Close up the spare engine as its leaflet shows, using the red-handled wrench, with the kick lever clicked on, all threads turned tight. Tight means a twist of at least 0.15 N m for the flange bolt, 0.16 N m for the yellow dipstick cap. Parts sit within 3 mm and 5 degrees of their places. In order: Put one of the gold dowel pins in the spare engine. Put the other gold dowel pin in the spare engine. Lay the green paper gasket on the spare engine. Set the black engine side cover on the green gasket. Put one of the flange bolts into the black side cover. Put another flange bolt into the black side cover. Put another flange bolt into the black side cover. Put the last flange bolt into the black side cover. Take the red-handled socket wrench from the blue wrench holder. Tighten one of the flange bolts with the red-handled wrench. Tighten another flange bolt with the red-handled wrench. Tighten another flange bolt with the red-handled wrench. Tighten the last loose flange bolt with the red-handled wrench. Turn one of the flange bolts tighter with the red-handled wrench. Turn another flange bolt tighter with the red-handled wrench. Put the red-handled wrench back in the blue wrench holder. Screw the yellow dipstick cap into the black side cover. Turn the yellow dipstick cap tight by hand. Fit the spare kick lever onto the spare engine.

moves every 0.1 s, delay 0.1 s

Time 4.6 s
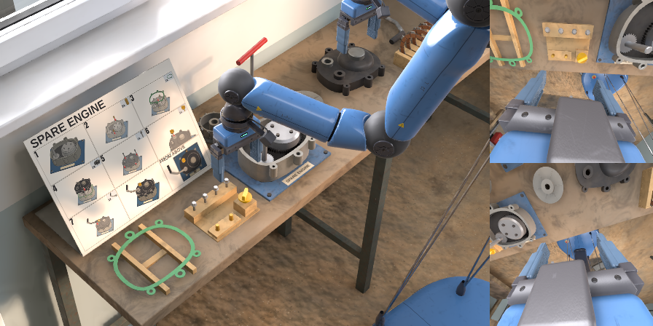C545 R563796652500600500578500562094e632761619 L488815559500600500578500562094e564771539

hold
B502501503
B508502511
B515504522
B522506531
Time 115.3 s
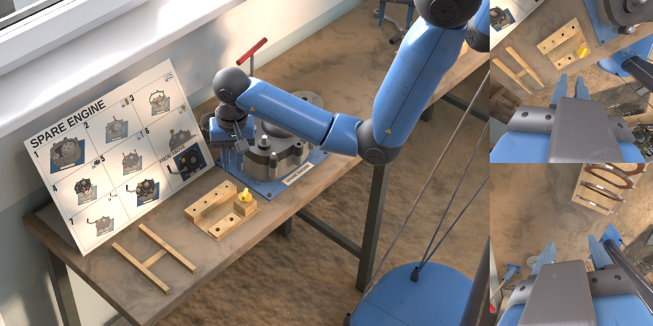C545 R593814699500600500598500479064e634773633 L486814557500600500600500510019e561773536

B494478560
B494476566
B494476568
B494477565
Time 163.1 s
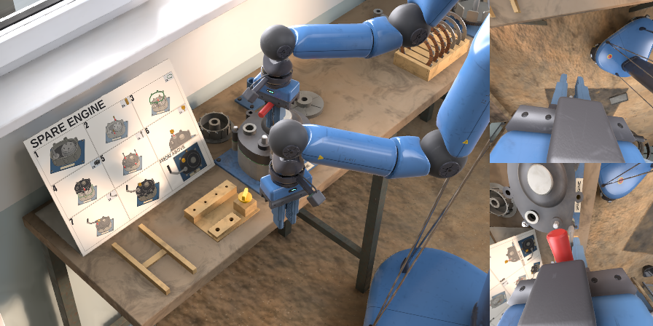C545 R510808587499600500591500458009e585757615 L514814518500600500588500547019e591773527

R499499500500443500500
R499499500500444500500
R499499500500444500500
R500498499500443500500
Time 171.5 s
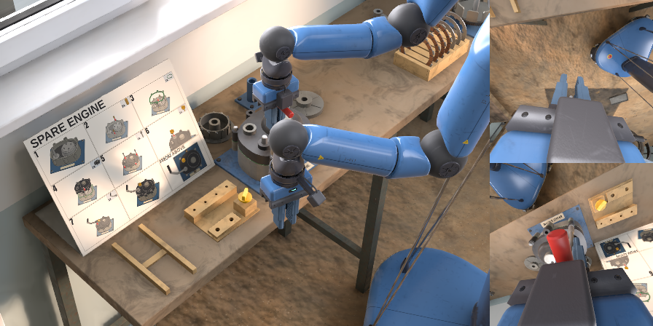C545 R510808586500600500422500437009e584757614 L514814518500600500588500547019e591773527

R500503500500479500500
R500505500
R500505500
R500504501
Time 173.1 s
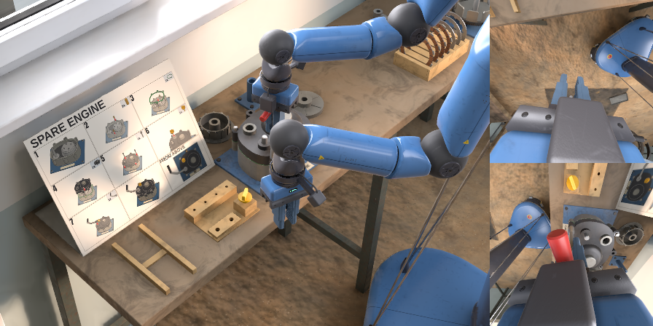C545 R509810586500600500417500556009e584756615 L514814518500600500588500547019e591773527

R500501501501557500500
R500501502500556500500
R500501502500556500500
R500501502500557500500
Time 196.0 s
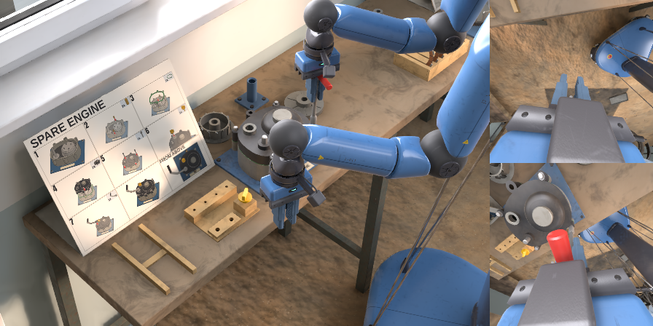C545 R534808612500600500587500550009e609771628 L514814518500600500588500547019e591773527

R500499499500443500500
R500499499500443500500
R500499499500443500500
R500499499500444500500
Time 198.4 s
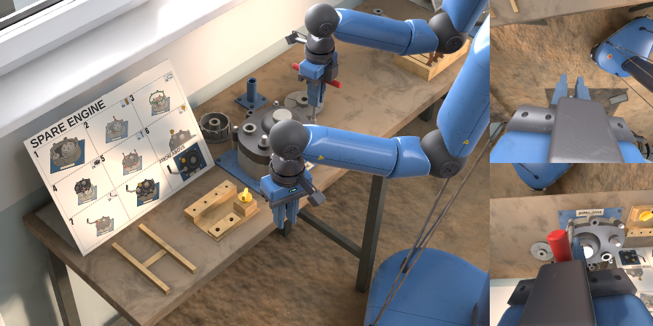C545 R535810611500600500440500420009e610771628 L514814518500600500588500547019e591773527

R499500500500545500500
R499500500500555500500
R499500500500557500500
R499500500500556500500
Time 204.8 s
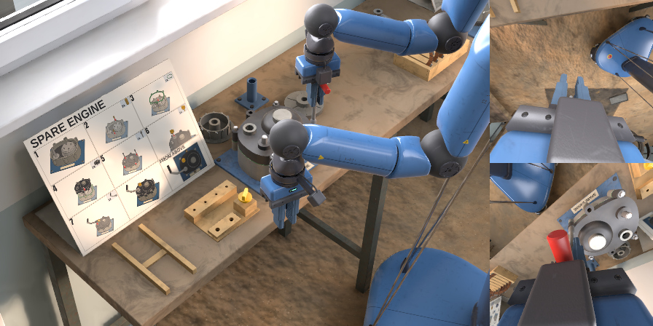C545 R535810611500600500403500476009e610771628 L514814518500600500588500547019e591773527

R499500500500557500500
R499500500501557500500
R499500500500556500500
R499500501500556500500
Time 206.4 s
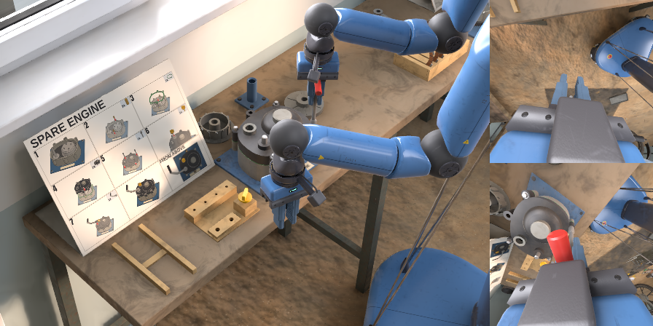C545 R535811612500600500599500490009e610772629 L514814518500600500588500547019e591773527

R501500500500556500500
R501500499500557500500
R501500499500553500500
R501500500500532501500
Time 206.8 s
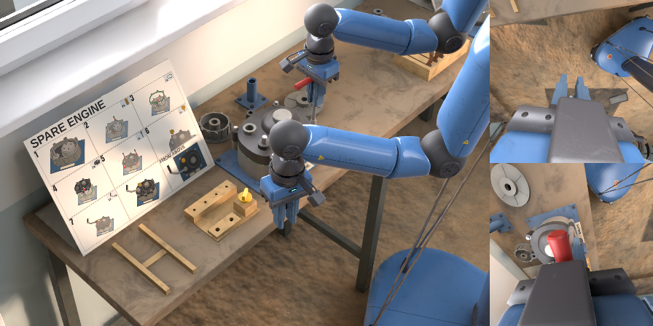C545 R535811612501600500557500418009e610772628 L514814518500600500588500547019e591773527

R500500500500511501500
R500500500
hold
hold
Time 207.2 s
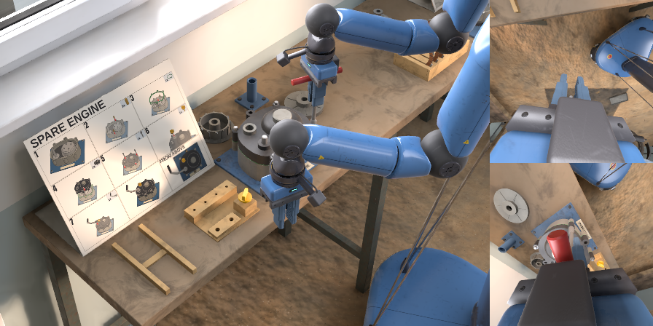C545 R535811612500600500540500408009e611772629 L514814518500600500588500547019e591773527

hold
R500495500
R500490500500496500500
R500492500500476500500
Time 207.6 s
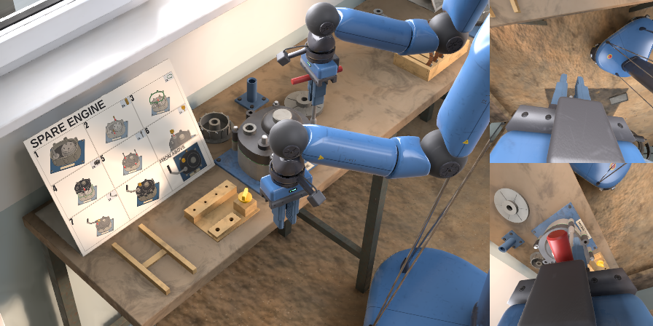C545 R535809612500600500541500409009e611772629 L514814518500600500588500547019e591773527

R499497501500454500500
R499499501500445500500
R499499501500444500500
R499499500500444500500
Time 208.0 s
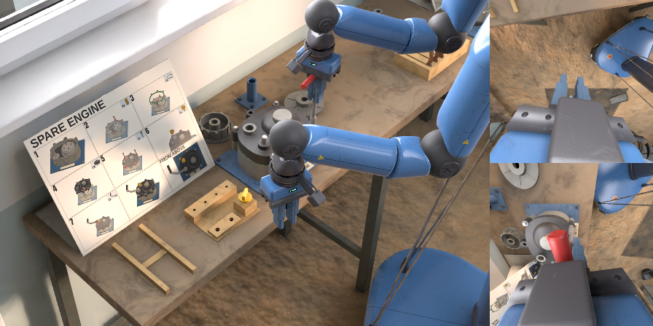C545 R535808612500600500589500455009e610771628 L514814518500600500588500547019e591773527

R499499500500444500500
R499499500500443500500
R499499500500443500500
R500499499500444500500
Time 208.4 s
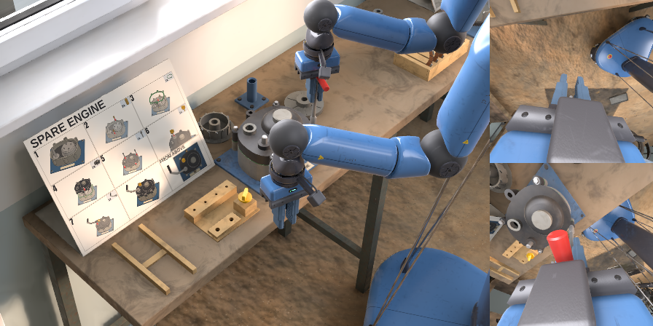C545 R534808612500600500592500540009e610771628 L514814518500600500588500547019e591773527

R500499499500444500500
R499499499500443500500
R499499499500443500500
R500499499500444500500
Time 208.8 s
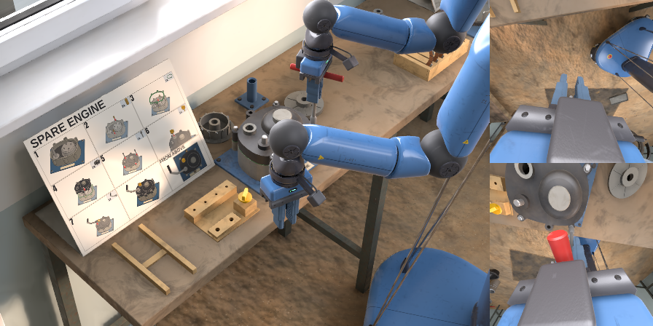C545 R534808612500600500528500596009e609771628 L514814518500600500588500547019e591773527

R501499499500444500500
R501499499500443500500
R501499499500443500500
R501499499500444501500
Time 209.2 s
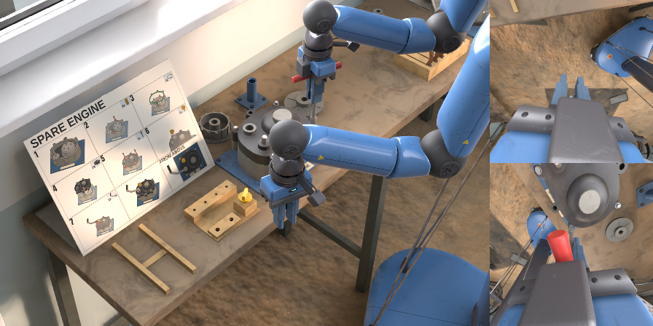C545 R534808612500600500445500583009e609771628 L514814518500600500588500547019e591773527

R501499499500444501500
R502499499500443500500
R502499499500443500500
R501499500500444500500
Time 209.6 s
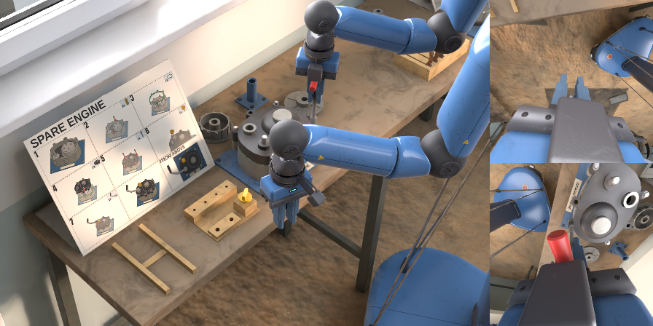C545 R535808611500600500401500511009e610771628 L514814518500600500588500547019e591773527

R501499501500444500500
R501499501500443500500
R501500500500447500500
R501502500500468500500
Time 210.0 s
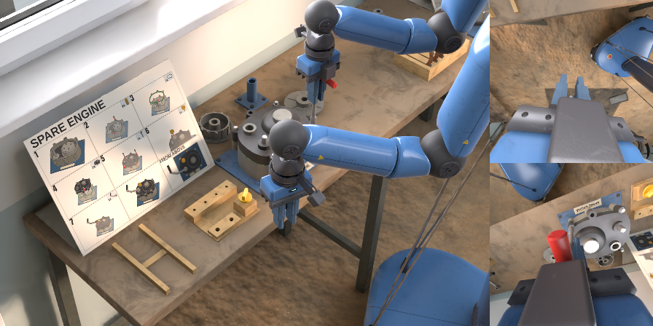C545 R535808611500600500427500432009e610771628 L514814518500600500588500547019e591773527

R501504500500489501500
R501505500
R500505500
hold
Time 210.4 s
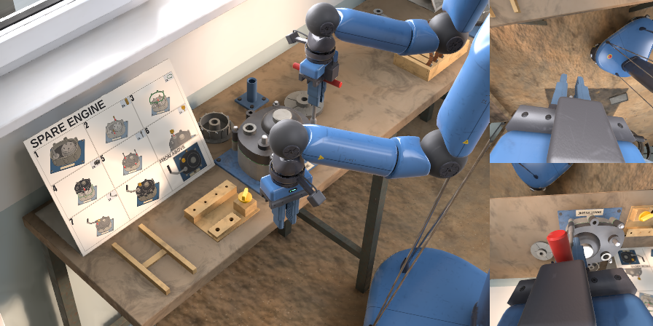C545 R535810611500600500441500419009e611772628 L514814518500600500588500547019e591773527

hold
hold
R500500500500500500500
R500500500500513500500
R500500500500536500500
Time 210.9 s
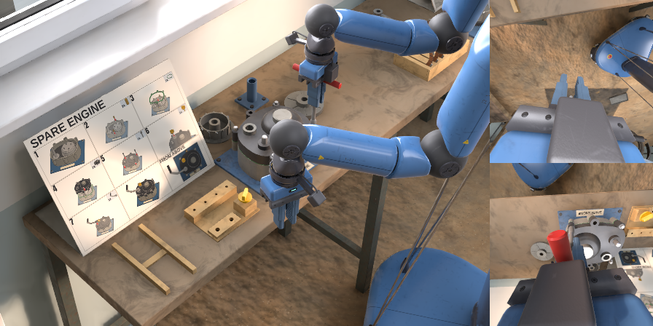C545 R535811611500600500439500421009e611772628 L514814518500600500588500547019e591773527

R499500500500552500500
R499500500500556500500
R499500500500556500500
R499500500500556500500
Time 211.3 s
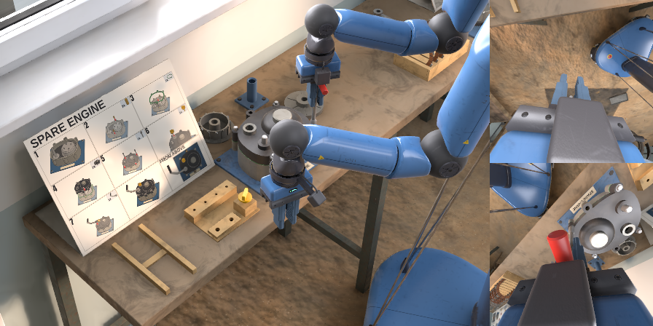C545 R535811611500600500401500486009e610772628 L514814518500600500588500547019e591773527

R499500500500557500500
R499500501500557500500
R499500501500556500500
R499500501500556500500
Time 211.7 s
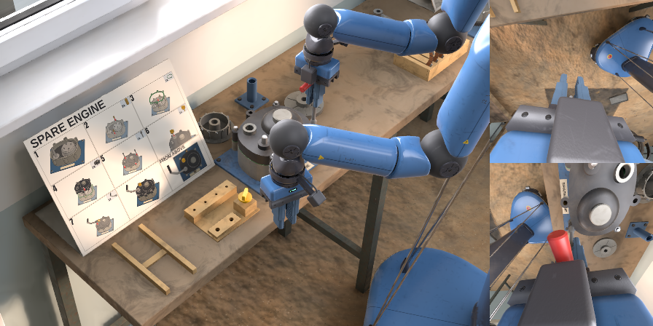C545 R534811611500600500426500567009e610771628 L514814518500600500588500547019e591773527

R499500501500557500500
R500500501500557500500
R500500501500557500500
R500500501500556500500
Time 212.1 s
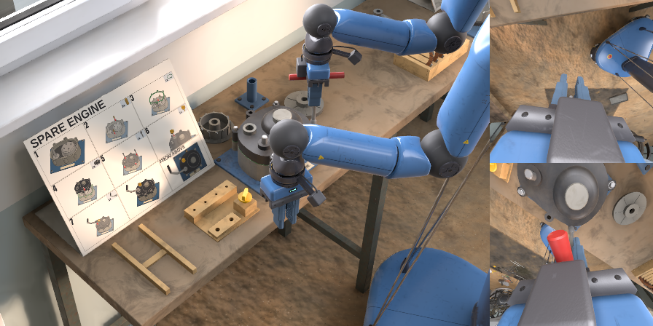C545 R534811612500600500504500600009e610771628 L514814518500600500588500547019e591773527

R501500501500556500500
R501500501500557500500
R501500501500557500500
R501500501500556500500
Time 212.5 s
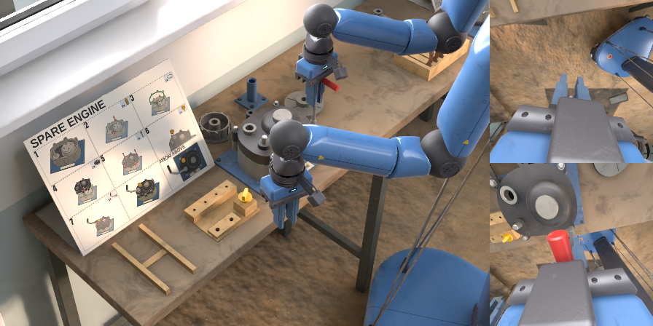C545 R534811612500600500579500561009e610771628 L514814518500600500588500547019e591773527

R501500501500556500500
R501500500500557500500
R501500500500557501500
R501500500500556501500
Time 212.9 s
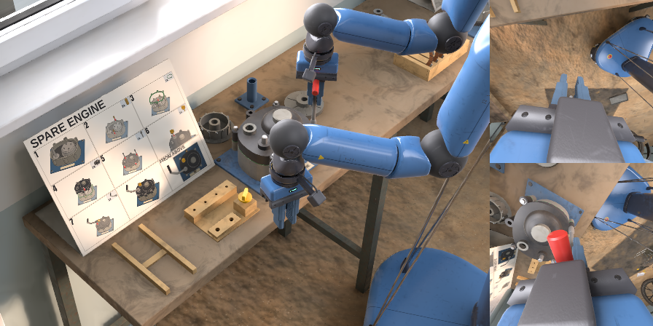C545 R535811612500600500598500479009e610771629 L514814518500600500588500547019e591773527

R501500500500557500500
R501500499500557500500
R501500499500543500500
R500500500500520500500
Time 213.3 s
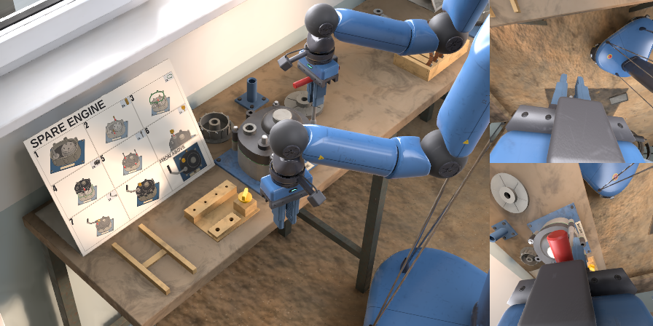C545 R535811612500600500549500413009e611772629 L514814518500600500588500547019e591773527

R500500500500505500500
hold
hold
hold
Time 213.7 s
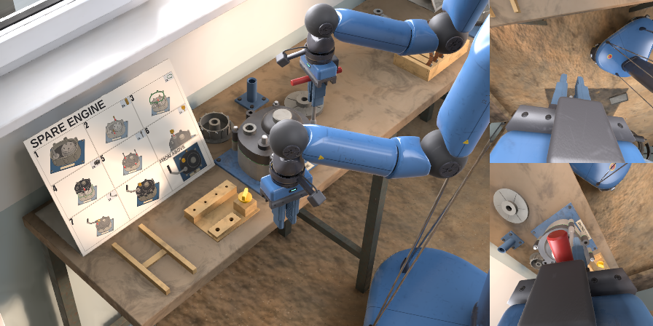C545 R535811612500600500540500408009e611772629 L514814518500600500588500547019e591773527

R500495500
R500490500500496501500
R500492501500477500500
R500497501500456500500
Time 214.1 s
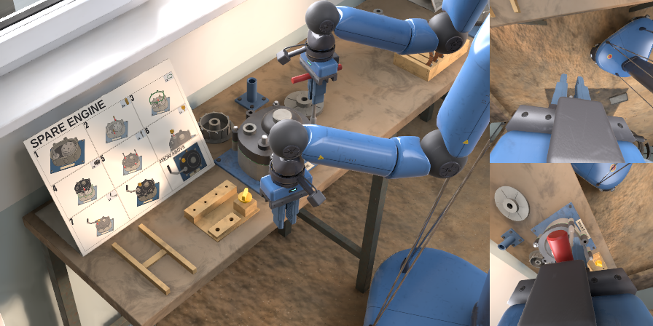C545 R535809612500600500547500412009e611772629 L514814518500600500588500547019e591773527

R499499501500448500500
R499499500500446500500
R499499500500446500500
R499499500500446500500
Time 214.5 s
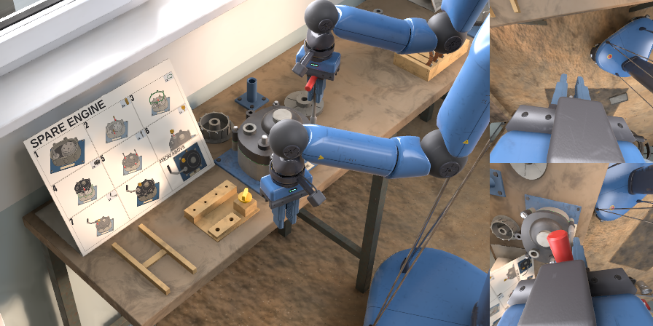C545 R535808612500600500596500472009e610771628 L514814518500600500588500547019e591773527

R499499500500446500500
R499499500500446500500
R499499499500446500500
R499499499500446500500
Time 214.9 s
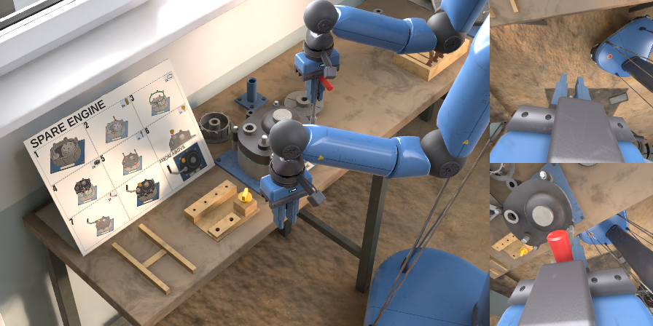C545 R534808612500600500585500552009e610771628 L514814518500600500588500547019e591773527

R500499499500445500500
R500499499500445500500
R500499499500446500500
R500499499500446500500
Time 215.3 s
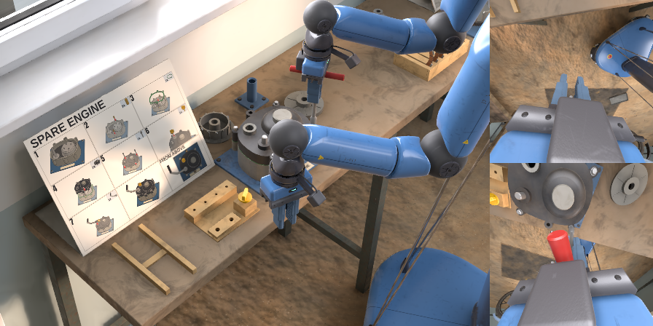C545 R534808612500600500518500598009e609771628 L514814518500600500588500547019e591773527

R500499499500446500500
R501499499500446500500
R501499498500445500500
R501499499500446500500
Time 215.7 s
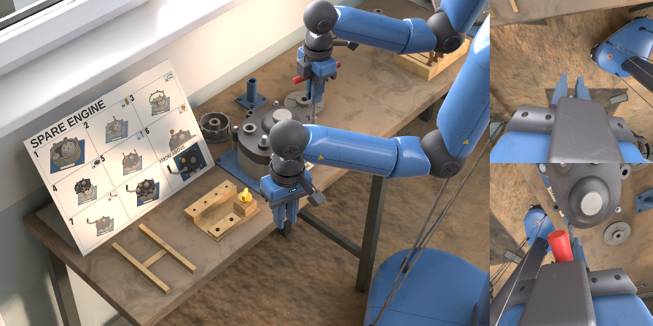C545 R534808612500600500439500579009e609771628 L514814518500600500588500547019e591773527

R501499499500446500500
R502500499500449500500
R501502500500469500500
R500503500500490500500
